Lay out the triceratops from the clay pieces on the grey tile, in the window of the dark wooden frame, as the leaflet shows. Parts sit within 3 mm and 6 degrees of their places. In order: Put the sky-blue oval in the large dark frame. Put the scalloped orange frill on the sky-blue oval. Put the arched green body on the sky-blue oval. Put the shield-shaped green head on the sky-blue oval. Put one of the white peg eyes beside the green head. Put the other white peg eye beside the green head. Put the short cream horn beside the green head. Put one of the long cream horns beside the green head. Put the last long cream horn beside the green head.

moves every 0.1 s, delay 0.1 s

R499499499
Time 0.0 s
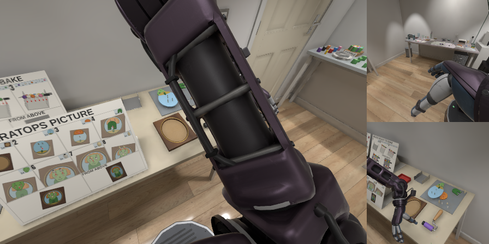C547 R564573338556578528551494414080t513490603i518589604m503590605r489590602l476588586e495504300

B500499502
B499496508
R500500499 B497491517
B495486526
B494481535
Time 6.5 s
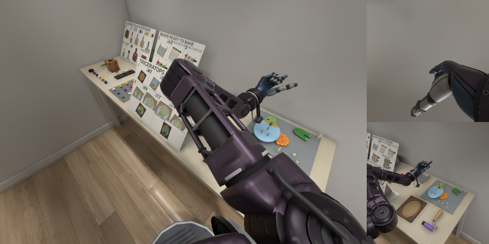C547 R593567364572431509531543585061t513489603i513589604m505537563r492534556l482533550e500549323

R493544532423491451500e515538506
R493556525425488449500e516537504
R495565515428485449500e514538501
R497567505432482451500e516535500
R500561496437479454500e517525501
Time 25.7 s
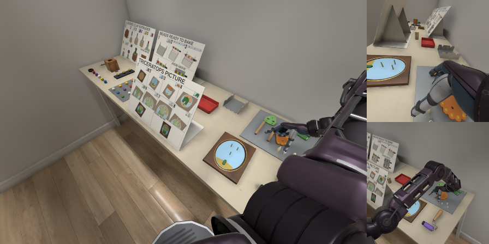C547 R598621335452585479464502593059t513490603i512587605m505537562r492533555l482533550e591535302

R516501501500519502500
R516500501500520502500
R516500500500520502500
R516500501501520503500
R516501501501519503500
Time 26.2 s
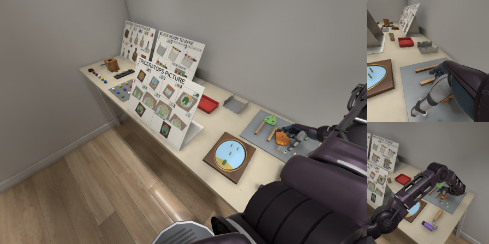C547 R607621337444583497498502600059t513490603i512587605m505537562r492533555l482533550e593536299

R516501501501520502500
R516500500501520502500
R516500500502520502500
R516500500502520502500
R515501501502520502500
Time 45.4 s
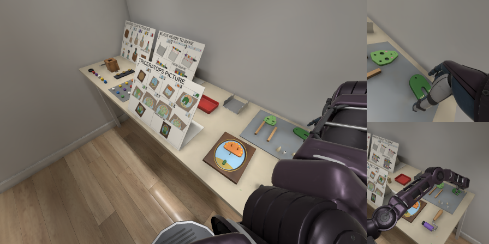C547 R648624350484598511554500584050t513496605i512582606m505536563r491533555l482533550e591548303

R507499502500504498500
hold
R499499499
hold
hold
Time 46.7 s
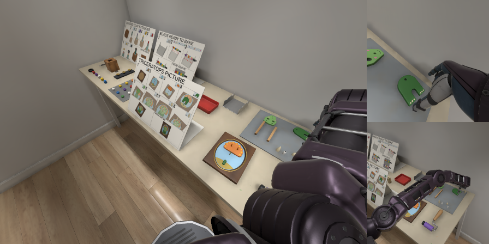C547 R652624351486598511558499581050t513496605i512582606m505536563r491533555l482533550e592549303

R486512508
R485516509
R488517506
R493515502
R497510500500501500500
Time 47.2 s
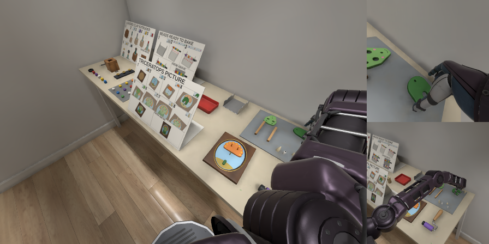C547 R646631355487598511558499581050t513496605i512582606m505536563r491533555l482533550e591552304

R498506499
hold
R498500498
hold
hold
hold
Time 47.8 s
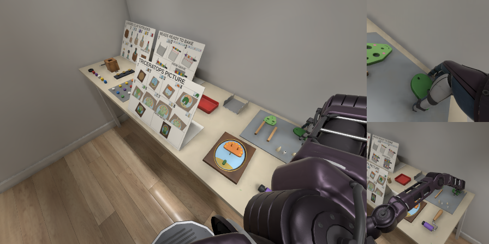C547 R646634355487598511559499581050t513496605i512582606m505536563r491533555l482533550e591554304

R499499500
Rt500503500i500496500
Re498504502
Rt500504500
Rt500504500i500497500
Ri500497500
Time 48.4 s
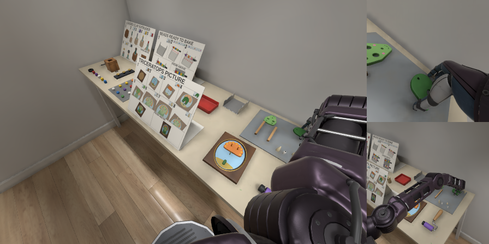C547 R646633355487598511559499581045t513499605i513577606m505536563r491533555l482533550e591554305

Rt500504500i500497500
Rt500504500i500497500
Rt499504500i500497500
Rt499505500i500497500
Rt499500500i500497500
Ri500501500
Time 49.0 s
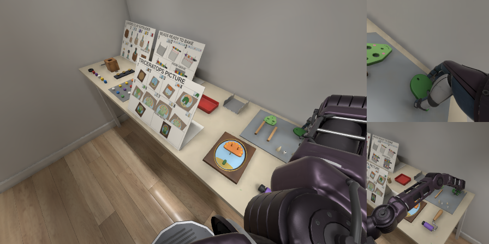C547 R646633355487598511559499581040t513502604i513573606m505536563r491533555l482533550e590554305

Rt500504500i500498500m500500498r500500499l500500499
Rm500500497r500500498l500500498
Ri500497500
Rt500505500i500496500m500500497r500500498l501500498
Rr500501498
Rl500501498
hold
R498497499
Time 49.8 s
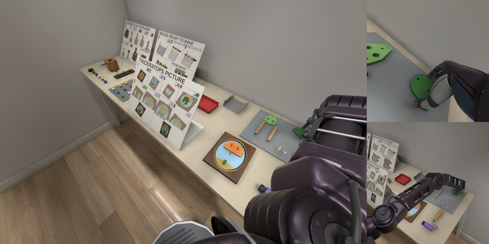C547 R646633355487598511559499581039t513503604i512572606m505537558r491534552l482533547e590554305

R498493499
R496486499
R493478498500501500500
R484476495500505500500
R473479491500510499500
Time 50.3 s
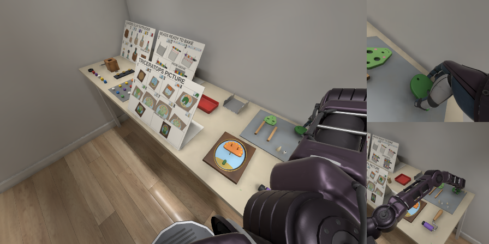C547 R645627355487598511560499580038t513503604i512572606m505537558r491534552l482534546e587545308

R461485486500514499500
R450492481499518500500
R445496479499520501500
R442498479499521501500
R443499480499520500500
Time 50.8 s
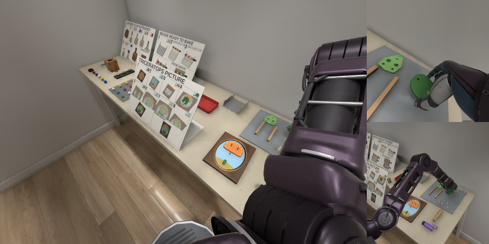C547 R624622348491598515580498560038t513503604i512572606m505537558r491534552l482534546e565528319

R442500480499520500500e435496522
R442500479499520500500e436497515
R443499480499521501500
R443499480499521501500
R442499480500520501500
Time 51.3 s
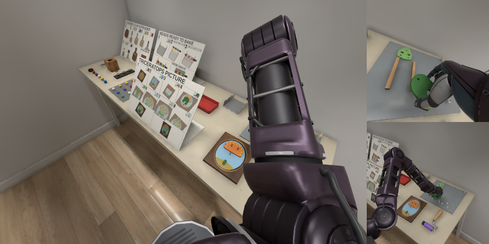C547 R599621339496598517595498532038t513503604i512572606m505537558r491534552l482534546e539526326

R442500479500520501500
R442500479499521501500
R443500479499521501500
R443500480499520501500
R445500480499520501500
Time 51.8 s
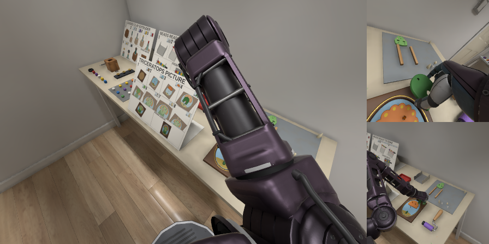C547 R572620329502598518600498496038t513503604i512572606m505537558r491534552l482534546e506525320

R447502481499519501500
R455505484499516501500
R467509488499511500500e471511480
R480511492499507501500e481514489
R490511496e491512497
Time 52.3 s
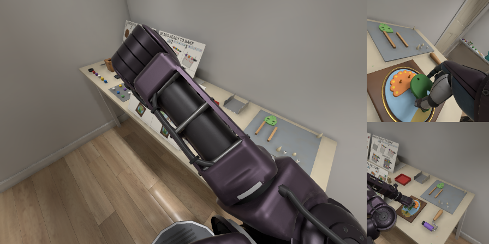C547 R549621321508598516594498467038t513503604i512572606m505537558r491534552l482534546e482528306

R496507498e498506501
Re500502501
hold
hold
hold
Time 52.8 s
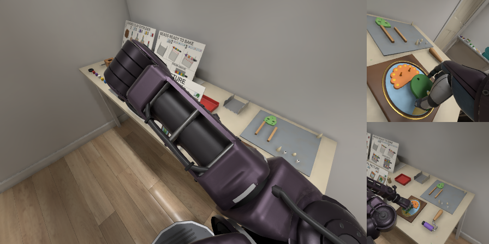C547 R547624321507599515594499465038t513503604i512572606m505537558r491534552l482534546e481530306

hold
R500500499
R501500499
hold
R500500499
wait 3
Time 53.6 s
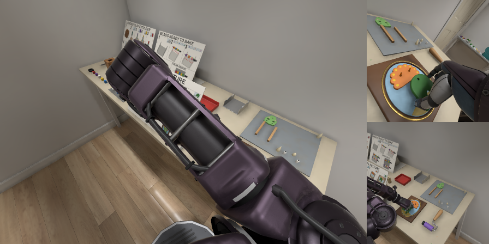C547 R547624321507599515594499466038t513503604i512572606m505537558r491534552l482534546e481530306

R499501499
R498502500
R498504500
R499504499
R500505499
R500505499
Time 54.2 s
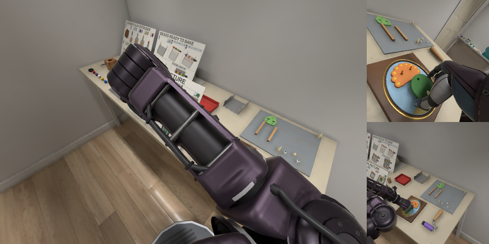C547 R547626321507599515594499466038t513503604i512572606m505537558r491534552l482534546e481532307

R499505499
R499505499
R499505499e498509500
R500506499
R500505499
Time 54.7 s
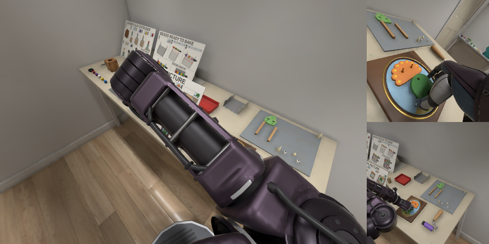C547 R547629321507599515594499466038t513503604i512572606m505537558r491534552l482534546e481535307

R499505499
R499504499
R499503499
R500502499
hold
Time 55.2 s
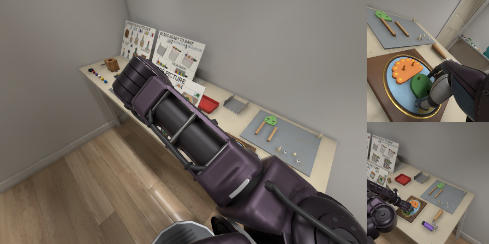C547 R547631321507599515594499466038t513503604i512572606m505537558r491534552l482534546e481537308

hold
hold
Rt499502500i500498500
Rt501500500i500499500
Rt500498500i500502500
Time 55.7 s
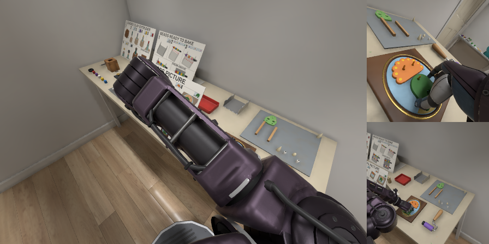C547 R547632321507599515594499466038t512503604i512573605m505537558r491534552l482534546e481537308

Rt500496500i500504500
Rt500494500i500507500m500500501r500500501l500500501
Rt500497500m500500502r500500502l500499502
Rm500500503
Rm500500503r500500502l501499502
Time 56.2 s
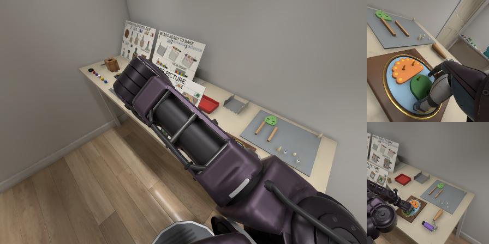C547 R547632321507599515594499466048t513498604i512580606m505536560r491534553l482533548e481537308

hold
Rr500500502
Rl500500501
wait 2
R499495499
R500490500
R503483502501500499500
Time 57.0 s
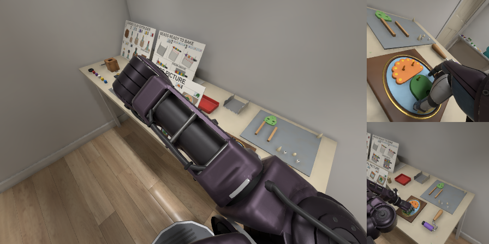C547 R547631321507599515594499466047t513498604i512580606m505536562r491534556l482533550e481537308

R509480505502501499500t500499501i501501500
R518483512504501498500e515486509
R528488520505502498500i500501500
R537495527507503497500
R543498531508503497500
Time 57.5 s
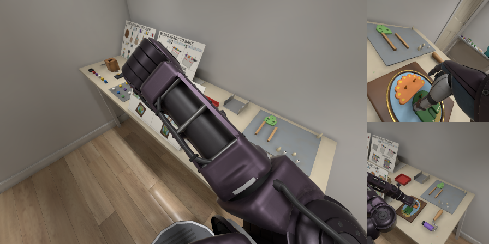C547 R558623329510597522593499463049t513497605i513581606m505536562r491534556l482533550e489531313

R545500532509503496500
R545500532509503496500
R544500532509503496500
R544500532509504496500
R544500531509504496500
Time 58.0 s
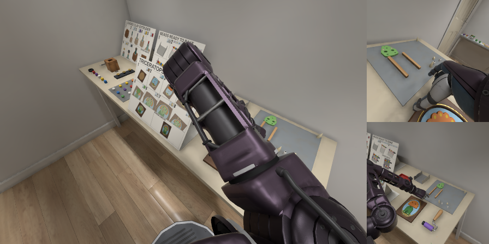C547 R578623344516593533591499458049t513497605i513581606m505536562r491534556l482533550e502536322

R545500532509503495500
R544500532508503495500
R543501532508503495500
R541501530508503496500
R536501526508502496500
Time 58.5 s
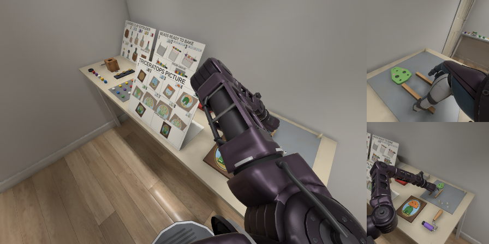C547 R601624361526586544588498452049t513497605i513581606m505536562r491534556l482533550e518547329

R527500519506501497500e524515504
R516499512504501498500e517508502
R507499506e510504501
Re503502500
hold
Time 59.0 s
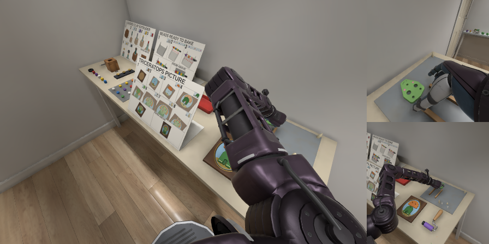C547 R612623368529582549587498450049t513497605i513581606m505536562r491534556l482533550e528553330

hold
hold
R501502501
R504504505
R508508511
R511511516
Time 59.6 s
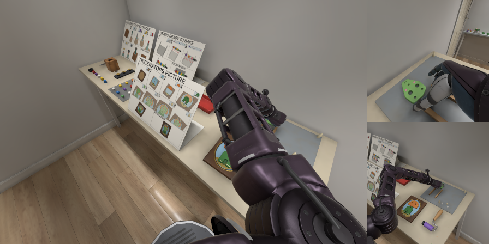C547 R613625370530582549587499450049t513497605i513581606m505536562r491534556l482533550e529554330

R511513516
R508513512
R504513506
R501511502
R500508500501501500500
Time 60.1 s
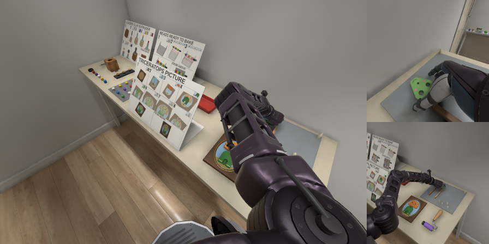C547 R617632376530582549587498450049t513497605i513581606m505536562r491534556l482533550e536563330

R500505499
R500502499500500500500
Rt499501499
hold
hold
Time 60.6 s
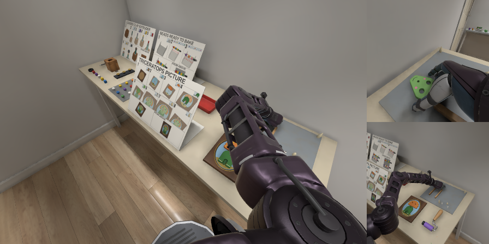C547 R617633377530582549587499450050t514496605i513581606m505536562r491534556l482533550e537566329

Rt498502500
hold
R500499499t498503500
Rt499508500i500496500
hold
Rt499508501i500496500
Rt499507501i500496500
Ri500496500
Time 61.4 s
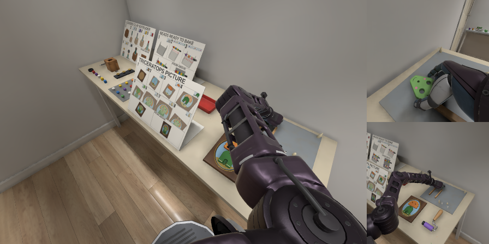C547 R617633377530582549587499450041t514503604i513576606m505536562r491534556l482533550e537566329

Rt499504500i500496500
Ri500496500
Rt498501500i500498500
Rt498502500i500498500m500500498r500500498l500501498
Rt498504500i500497500l501500498
Rm500500497r500500497l501500498
Rl500500498
Ri500497500m500500498r500500498
hold
